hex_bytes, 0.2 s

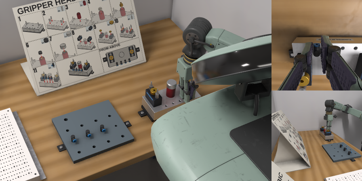R 197 1001 1059, 0 100 0, -89 0 -46, 15. Base. Camera 1070, 2 68 73, 100 -3 0

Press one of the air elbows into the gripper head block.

800800800800800800C81800800800
